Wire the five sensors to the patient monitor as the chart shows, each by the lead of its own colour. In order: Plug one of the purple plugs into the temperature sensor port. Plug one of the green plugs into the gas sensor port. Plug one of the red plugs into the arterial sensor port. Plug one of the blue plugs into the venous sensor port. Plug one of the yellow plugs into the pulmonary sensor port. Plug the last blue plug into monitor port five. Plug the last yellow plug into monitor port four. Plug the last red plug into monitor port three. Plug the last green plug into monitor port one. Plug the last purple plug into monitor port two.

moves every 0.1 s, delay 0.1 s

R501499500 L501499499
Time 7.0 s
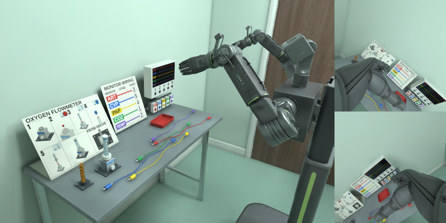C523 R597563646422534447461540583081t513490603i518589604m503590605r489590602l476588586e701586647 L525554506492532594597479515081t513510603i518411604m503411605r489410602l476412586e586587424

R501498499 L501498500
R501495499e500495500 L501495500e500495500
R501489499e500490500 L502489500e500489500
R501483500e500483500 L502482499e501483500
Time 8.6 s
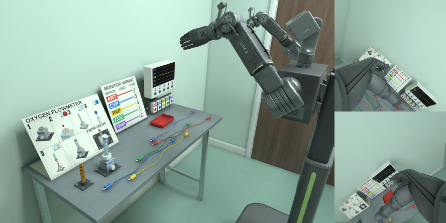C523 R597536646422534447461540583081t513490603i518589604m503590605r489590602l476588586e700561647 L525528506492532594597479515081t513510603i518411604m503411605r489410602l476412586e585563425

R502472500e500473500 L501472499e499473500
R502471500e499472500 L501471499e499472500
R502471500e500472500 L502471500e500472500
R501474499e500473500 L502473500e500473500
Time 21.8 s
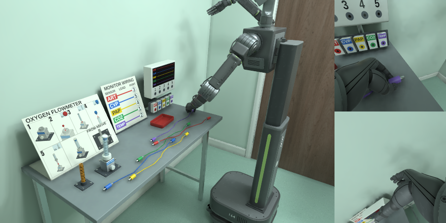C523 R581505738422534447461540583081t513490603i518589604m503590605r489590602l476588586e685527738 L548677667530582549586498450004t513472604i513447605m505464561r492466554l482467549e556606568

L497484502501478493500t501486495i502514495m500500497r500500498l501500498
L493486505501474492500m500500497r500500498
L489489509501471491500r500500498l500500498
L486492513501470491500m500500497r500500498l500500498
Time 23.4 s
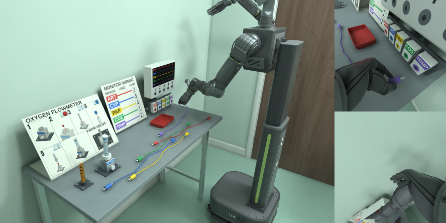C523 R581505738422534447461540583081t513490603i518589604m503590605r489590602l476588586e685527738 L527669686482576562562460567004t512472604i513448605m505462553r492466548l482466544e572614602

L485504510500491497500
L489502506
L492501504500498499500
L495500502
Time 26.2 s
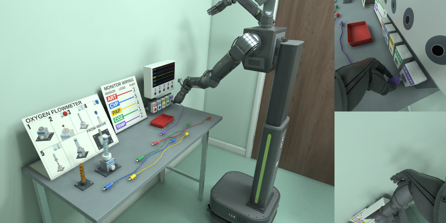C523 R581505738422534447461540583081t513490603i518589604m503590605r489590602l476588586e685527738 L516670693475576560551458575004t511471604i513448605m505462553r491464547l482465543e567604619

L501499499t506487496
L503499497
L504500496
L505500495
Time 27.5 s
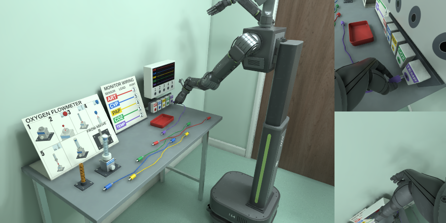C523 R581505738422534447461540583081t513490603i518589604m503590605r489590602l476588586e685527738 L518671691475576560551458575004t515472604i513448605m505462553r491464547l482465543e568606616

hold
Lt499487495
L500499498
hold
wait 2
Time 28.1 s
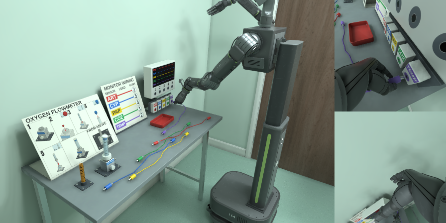C523 R581505738422534447461540583081t513490603i518589604m503590605r489590602l476588586e685527738 L518671691475576560551458575004t513472604i513448605m505462553r491464547l482465543e568606616

L501499499
L501499500
L500500501
L499500502
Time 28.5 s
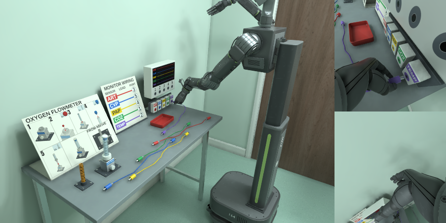C523 R581505738422534447461540583081t513490603i518589604m503590605r489590602l476588586e685527738 L518671692475576560551458575004t512472604i513448605m505462553r491464547l482465543e568606616

L498500502
L498499502
L497499502
L497499501
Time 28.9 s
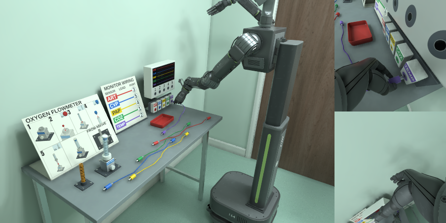C523 R581505738422534447461540583081t513490603i518589604m503590605r489590602l476588586e685527738 L518671693475576560551458575004t512472604i513448605m505462553r491464547l482465543e568605618

L497499501
Lt503487496
hold
hold
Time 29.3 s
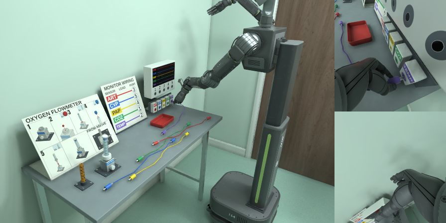C523 R581505738422534447461540583081t513490603i518589604m503590605r489590602l476588586e685527738 L517671693475576560551458575004t511472604i513448605m505462553r491464547l482465543e568604619

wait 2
L500499499
L502499498
L504499496
L505499495
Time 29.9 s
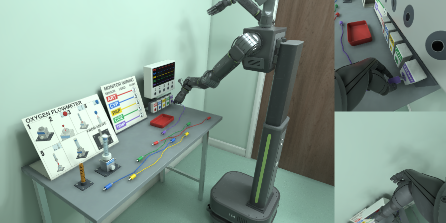C523 R581505738422534447461540583081t513490603i518589604m503590605r489590602l476588586e685527738 L517671693475576560551458575004t512472604i513448605m505462553r491464547l482465543e568604619

L506499494
L505499495
L504499496
hold
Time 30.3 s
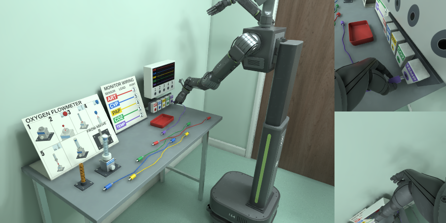C523 R581505738422534447461540583081t513490603i518589604m503590605r489590602l476588586e685527738 L519671692475576560551458575004t513472604i513448605m505462553r491464547l482465543e568606616

hold
hold
hold
hold
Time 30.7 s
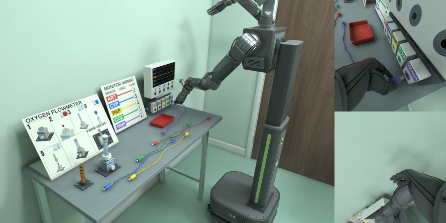C523 R581505738422534447461540583081t513490603i518589604m503590605r489590602l476588586e685527738 L519671692475576560551458575004t513472604i513448605m505462553r491464547l482465543e568606616

L500499499
L498500499
L497500500
L496500501
L495499501
L495499502
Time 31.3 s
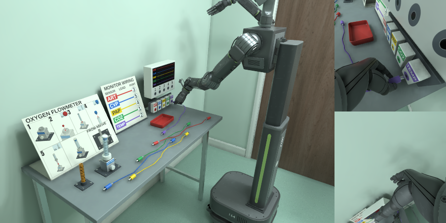C523 R581505738422534447461540583081t513490603i518589604m503590605r489590602l476588586e685527738 L518671692475576560551458575004t513472604i513448605m505462553r491464547l482465543e568605617

L496499501
L497499501
L497499501
hold
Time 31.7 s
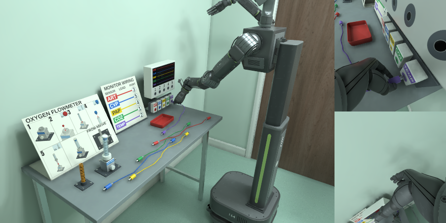C523 R581505738422534447461540583081t513490603i518589604m503590605r489590602l476588586e685527738 L517671693475576560551458575004t512472604i513448605m505462553r491464547l482465543e568604619

hold
hold
hold
hold
L500499499
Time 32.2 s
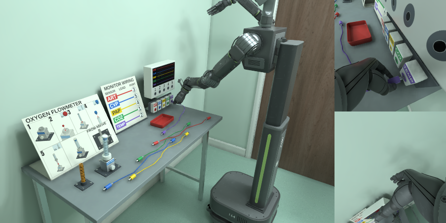C523 R581505738422534447461540583081t513490603i518589604m503590605r489590602l476588586e685527738 L517671693475576560551458575004t511472604i513448605m505462553r491464547l482465543e568604619

L501499498
L503499497
L504499496
L506499495
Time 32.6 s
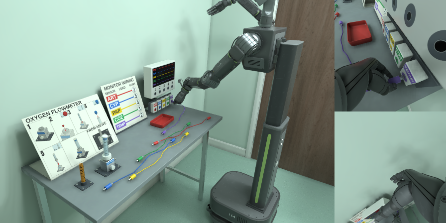C523 R581505738422534447461540583081t513490603i518589604m503590605r489590602l476588586e685527738 L517671693475576560551458575004t512472604i513448605m505462553r491464547l482465543e568604619

L505499495
L504499495
hold
hold
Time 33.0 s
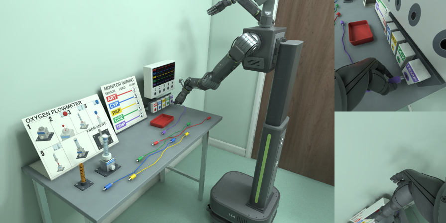C523 R581505738422534447461540583081t513490603i518589604m503590605r489590602l476588586e685527738 L518671692475576560551458575004t513472604i513448605m505462553r491464547l482465543e568606616

L501499499
hold
hold
hold
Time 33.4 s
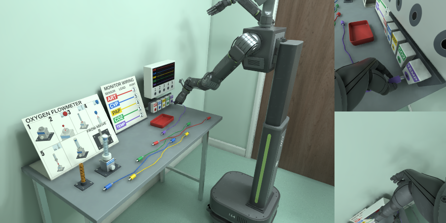C523 R581505738422534447461540583081t513490603i518589604m503590605r489590602l476588586e685527738 L519671692475576560551458575004t513472604i513448605m505462553r491464547l482465543e568606616

L500498499
L499497499
L498496500
L497496501
L496497502
L496498502
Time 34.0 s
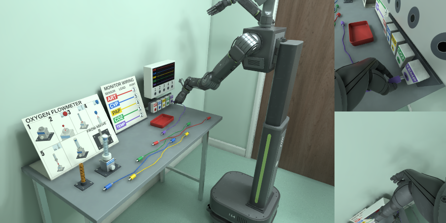C523 R581505738422534447461540583081t513490603i518589604m503590605r489590602l476588586e685527738 L518670692475576560551458575004t513472604i513448605m505462553r491464547l482465543e568606617

L496498502
L497499501
L497499500
hold
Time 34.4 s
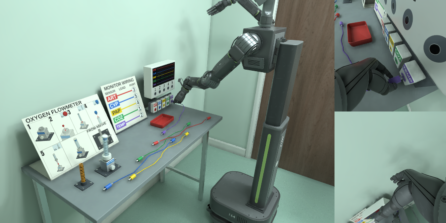C523 R581505738422534447461540583081t513490603i518589604m503590605r489590602l476588586e685527738 L517670693475576560551458575004t513472604i513448605m505462553r491464547l482465543e568604618

hold
hold
L499499500t503484495i503517494
Lt504477491i505523490
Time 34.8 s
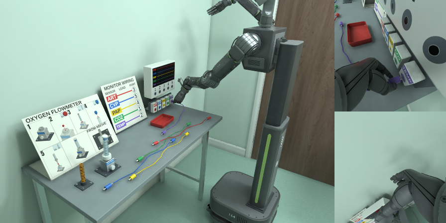C523 R581505738422534447461540583081t513490603i518589604m503590605r489590602l476588586e685527738 L516670693475576560551458575004t513472604i513448605m505462553r491464547l482465543e568604619

L498498501t504476490i505524489
L497497502i505525489
L496497502
L495498503e494492508
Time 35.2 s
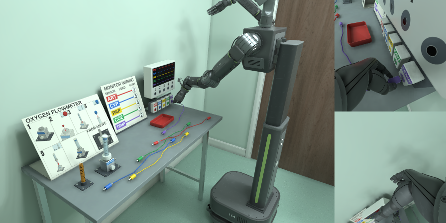C523 R581505738422534447461540583081t513490603i518589604m503590605r489590602l476588586e685527738 L516670693475576560551458575003t512471604i513448605m505462553r491464547l482465543e568604619

L495499504e493490508
L495499504e493490508
L495498503e495492507
Le496493506
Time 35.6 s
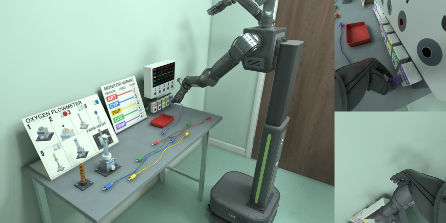C523 R581505738422534447461540583081t513490603i518589604m503590605r489590602l476588586e685527738 L515670694475576560551458575003t511471604i513447605m505463553r491464547l482465543e566602621

hold
hold
Lt507477490i505526488
hold
hold
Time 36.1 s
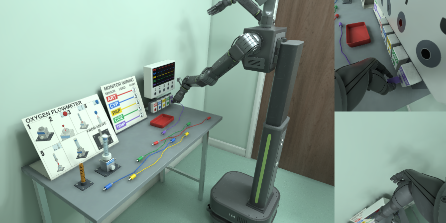C523 R581505738422534447461540583081t513490603i518589604m503590605r489590602l476588586e685527738 L515670694475576560551458575003t511470604i513447605m505463553r491464547l482465543e565600621

L498499502t504488496i502514495
L499499501t499500500i500501500
Lt500501500i500499500
Lt501502500i500499500
L501499499500500500500t501502500i500499500
L503499497t500503500i500499500
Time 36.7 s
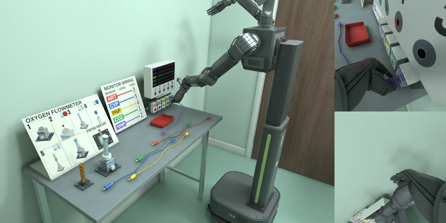C523 R580505738422534447461540583081t513490603i518589604m503590605r489590602l476588586e685527738 L514670695475576560551458575007t510472604i512444606m505462553r491464547l482465543e565600622

L505500495500500499500t500503500i500498500
L507501493499501499500i500498499
L509503492498502498500
L511504491498503497500t501502500i500501500m500501504r500500502l500501503
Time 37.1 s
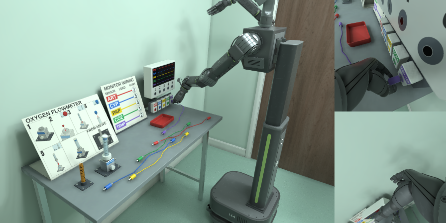C523 R581505738422534447461540583081t513490603i518589604m503590605r489590602l476588586e685527738 L516670694476577560551458575010t510475604i512442605m505462553r491464547l482465543e565601620

L513505490498503496500t501503500m500501506r500501503
L513505490498503496500t502502500m500501506r500502506l501501505
L510503492498503497500m500500504r500501503
L508502494t501501501m500500504l500500502
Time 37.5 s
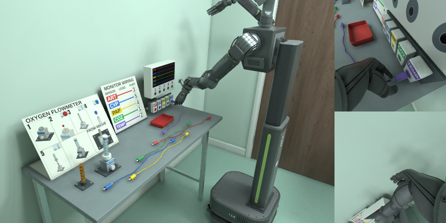C523 R581505738422534447461540583081t513490603i518589604m503590605r489590602l476588586e685527738 L520672691481579558552458574012t512478604i512443605m505464559r491466551l482466547e565604616

L504501496m500500502r500500502l500500501
L502500497500501499500m500500502l500500501
Lm500499501
Lr500500502l500500501
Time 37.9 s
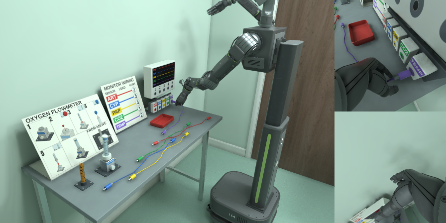C523 R581505738422534447461540583081t513490603i518589604m503590605r489590602l476588586e685527738 L522672690483580558553458574013t512479605i512443605m506464562r491466554l482466549e565605615

hold
hold
Lt500494500i500505500l501501501
hold
Lt500494500i500505500
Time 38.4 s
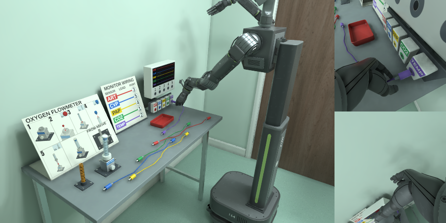C523 R581505738422534447461540583081t513490603i518589604m503590605r489590602l476588586e685527738 L522672690484580558553458574009t512476605i513445605m506463562r491466555l482467550e565605614

Lt501494500i501505500
Lt500494500i500505500
Lt500494500i501506500
Lt500494500i501506500
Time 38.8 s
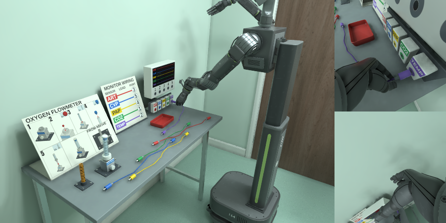C523 R581505738422534447461540583081t513490603i518589604m503590605r489590602l476588586e685527738 L522672690484580558553458574000t513469605i513451606m506463562r491466555l482467550e565605614

Lt500494500i501506500
Lt500493499i501507498
Li501505499
Lt501487496i502512496m500500499r500500499l500500499
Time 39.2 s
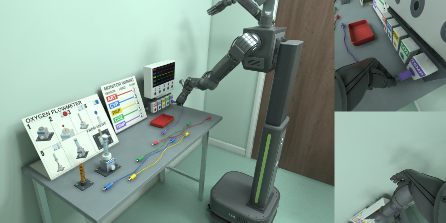C523 R581505738422534447461540583081t513490603i518589604m503590605r489590602l476588586e685527738 L522672690484580558553458574000t513465606i514455606m506463562r491466555l482467550e565605614

Lt502478492i504521491m500500497r500500497l500500498
L499499499t503472488i505527487l501500498
Lm500500497l501500498
L498500500m500500497r500500498l501500498
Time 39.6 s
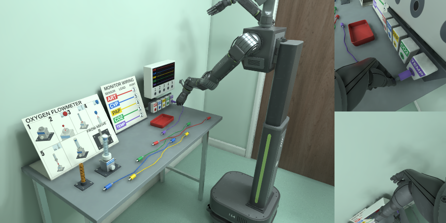C523 R581505738422534447461540583081t513490603i518589604m503590605r489590602l476588586e685527738 L522672690484580558553458574000t513464606i514456606m506463559r491466553l482467548e565605614

Lr500500498
L497500501m500500497r500500498l500500498
L496499502r500500498l500500498
L494499503m500500498r500500498
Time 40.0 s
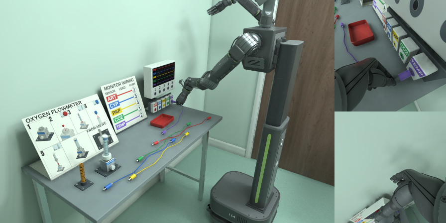C523 R581505738422534447461540583081t513490603i518589604m503590605r489590602l476588586e685527738 L521673690484580558552458574000t513464606i514456606m506463556r492466551l482467546e565605615

L493498505m500500498r500499498l500499498
L491499506t503473488r500499498
L490499508m500499498
L488499509r500499499l500499499
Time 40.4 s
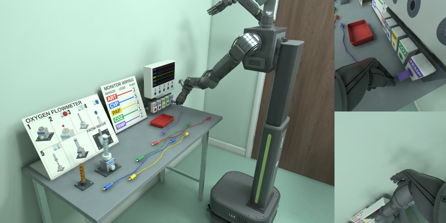C523 R582505738422534447461540583081t513490603i518589604m503590605r489590602l476588586e685527738 L520673691484580558552458574000t510462605i514457606m506463554r492466548l482466544e565604617

L488499509
L488497509t509478490r500499499e496486517
L488496509e494486515
L488495508r500499499e493487513
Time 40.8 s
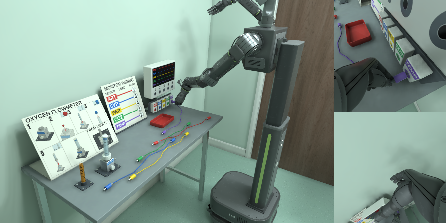C523 R581505737422534447461540583081t513490603i518589604m503590605r489590602l476588586e685527738 L519673692484580557552458574000t503458603i514458605m505461552r492465547l482465543e565601621

L488495508e495488511
Le496491510
hold
Lt512481492
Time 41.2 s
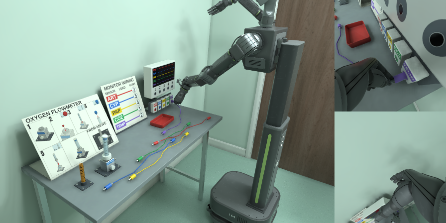C523 R582504737422534447461539583081t513490603i518589604m503590605r489590602l476588586e685527738 L517672693484581557552458574000t503457602i514458605m505460552r492464547l482465543e564599622

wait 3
L492498507
hold
L491499507
L491499508e498489512
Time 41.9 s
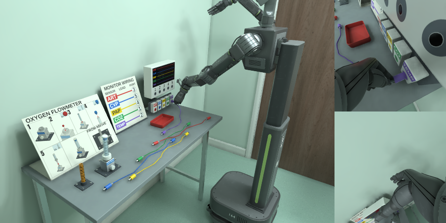C523 R582504737422533447461539583081t513490603i518589604m503590605r489590602l476588586e685527738 L517672693484581557552458575000t503457602i514458605m505460552r492464547l482465543e563599623

L490499508e497488512
hold
hold
hold
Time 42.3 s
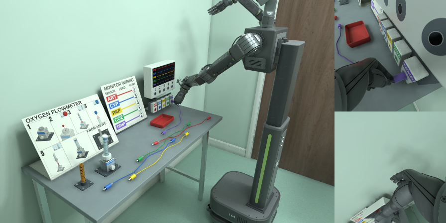C523 R582504737422533447461539583081t513490603i518589604m503590605r489590602l476588586e685527738 L517672693484581557552458575000t503456602i514458605m505460552r492464547l482465543e562597624

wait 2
Lt512485495i504520490r500500501
L492498507t510500500i501506496m500502504r500501503l500500501
L493498505t509516503i499489500m500503508r500502507l500501504
L495499504t508522503i499484500m500502507r500501504l501502506
L497499501t510524503i499484500m500501504
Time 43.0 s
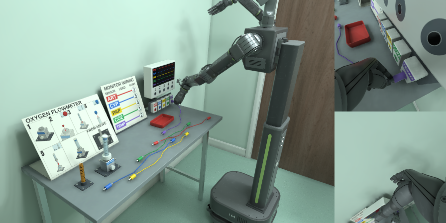C523 R582504737422533447461539583081t513490603i518589604m503590605r489590602l476588586e685527738 L517672693484580557552458574000t502457601i514457605m505461553r492465549l482465544e562597623

L504499495t508516500i499490500m500500502r500500502l500501503
L508496491t503505500i499497500m500500502
L510494488500502501500t501499500i500501500l500500501
L510492488500504501500m500500501r500500502
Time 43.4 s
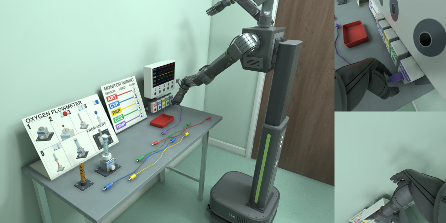C523 R580505739422534447461540583081t513490603i518589604m503590605r489590602l476588586e685527738 L516672694484580558552458574019t514482604i513440605m505463561r492466554l482468550e561598620

L509489487500507502500m500500501
L511483487500511503500
L513477485501516505500e481504459
L515474478501521507500m500500501
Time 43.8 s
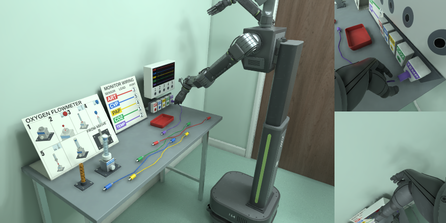C523 R581505738422534447461540583081t513490603i518589604m503590605r489590602l476588586e685527738 L520669690486580558558459570015t513480604i513441605m505463562r492466555l482468550e558601612

L515476468501526509500
L512482454501530510500
L509490442501532510500
L506497433501533510500e482480416
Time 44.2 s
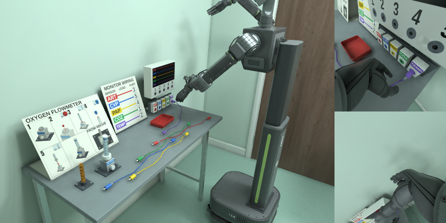C523 R581505738422534447461540583081t513490603i518589604m503590605r489590602l476588586e685527738 L525661681494578562578465551015t513480604i513441605m505463562r492466556l482468550e551601593

L504501428500534510500e486472417
L503504425500534510500e491467420
L503505425501534510500e497464425
L504505425501534510500e502462432
